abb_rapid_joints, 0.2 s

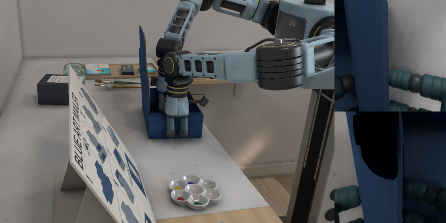R joints 107 17 -129 91 -75 64 155, 474 -101 -5, 1 -13 -99, 0 99 -13, 8, tips 19 -6 109, 19 18 107, -19 19 107, -19 -4 108. L joints 88 39 -101 99 -94 78 151, 471 145 5, 0 0 -100, -1 100 0, 7, tips 19 3 105, 19 -20 109, -19 -20 109, -19 4 105. Torso joints 638. Base. Camera 623 1107 486, -12 -92 -38, -99 11 5
T_ROB_R: MoveAbsJ [107.2,16.7,-128.8,91.2,-75.3,64.1,155.0], vmax, fine, tool0;
T_ROB_R: g_MoveTo 7.5;
T_ROB_R: Set_thumb [18.6,-5.5,108.8];
T_ROB_R: Set_index [18.6,18.2,106.6];
T_ROB_R: Set_middle [-18.6,19.1,106.8];
T_ROB_R: Set_ring [-18.6,-3.8,108.1];
T_ROB_L: MoveAbsJ [87.6,38.9,-101.1,98.5,-93.8,78.2,151.0], vmax, fine, tool0;
T_ROB_L: g_MoveTo 7.3;
T_ROB_L: Set_thumb [18.9,3.3,105.1];
T_ROB_L: Set_index [18.6,-20.2,108.6];
T_ROB_L: Set_middle [-18.6,-19.8,109.1];
T_ROB_L: Set_ring [-18.6,3.8,105.0];
Set_torso [637.9];
Set_base [0.0,0.0,0.0];

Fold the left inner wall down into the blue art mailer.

T_ROB_R: MoveAbsJ [105.6,14.8,-129.9,89.4,-76.0,64.3,155.5], vmax, fine, tool0;
T_ROB_R: g_MoveTo 6.8;
T_ROB_R: Set_thumb [18.6,-5.4,108.8];
T_ROB_R: Set_index [18.6,18.0,107.7];
T_ROB_R: Set_middle [-18.6,18.6,107.6];
T_ROB_R: Set_ring [-18.6,-2.9,107.6];
T_ROB_L: MoveAbsJ [87.7,38.5,-100.9,98.0,-93.5,78.3,150.5], vmax, fine, tool0;
T_ROB_L: g_MoveTo 0.0;
T_ROB_L: Set_thumb [18.9,-5.7,97.6];
T_ROB_L: Set_index [18.6,0.2,92.6];
T_ROB_L: Set_middle [-18.6,0.1,94.1];
T_ROB_L: Set_ring [-18.6,-11.1,91.0];
Set_torso [636.9];
